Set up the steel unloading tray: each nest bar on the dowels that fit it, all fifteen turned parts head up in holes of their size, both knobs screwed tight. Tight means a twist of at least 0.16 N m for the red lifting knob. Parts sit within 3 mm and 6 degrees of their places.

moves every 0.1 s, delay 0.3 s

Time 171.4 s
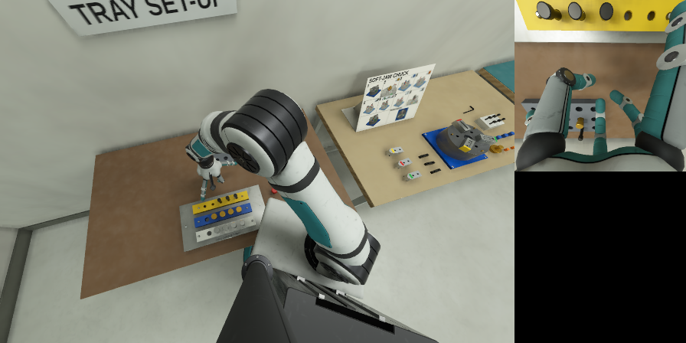C566 R451694336500600499421500561034t500475646i612464630m514520646r485521646l387463629e505555293 E518566

R500499551501502500500
R500499551
R500499552501502500500
R500500552
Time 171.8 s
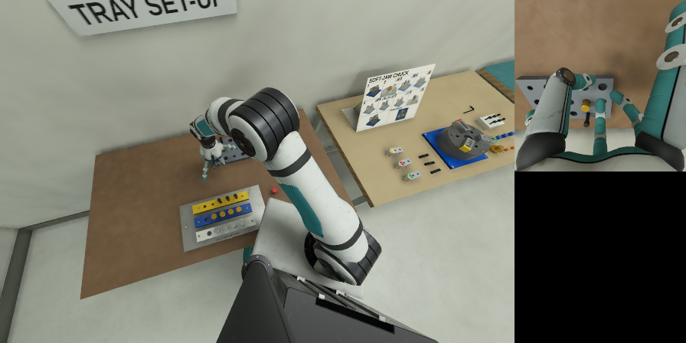C566 R450694361500600499423500563034t500475646i612464630m514520646r485521646l387463629e505567306 E518566

R500500550500501500500
R500504542500501500500
R500508532
R500507518501501501500
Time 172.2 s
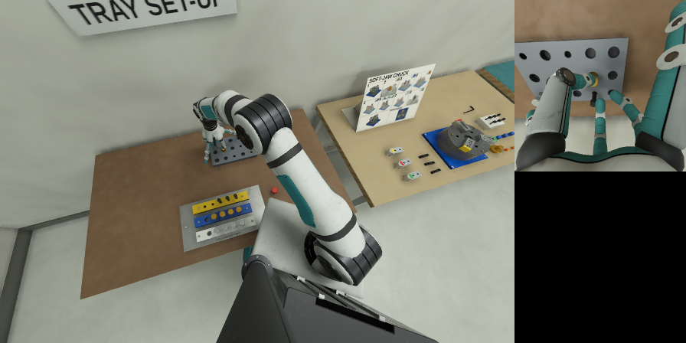C566 R450694384500600500424501565034t500475646i612464630m514520646r485521646l387463629e505582317 E518566

R501502506
hold
R501498498501500500500
R500500498r500499500
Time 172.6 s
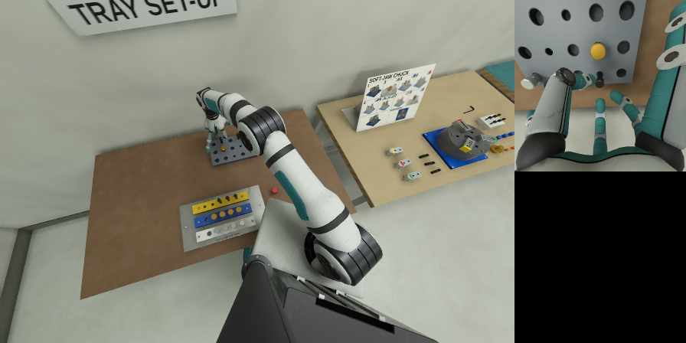C566 R450697396500600499425501566034t500475646i612464630m514520646r485521646l387463629e505592321 E518566

R500510498t500503500m498497500r502497500
R501523498t500503499m499498499r502497499l501500501
R501521498t500499501m501500501r500499500l500501500
Rt500501501m499499501r501498500l500501500
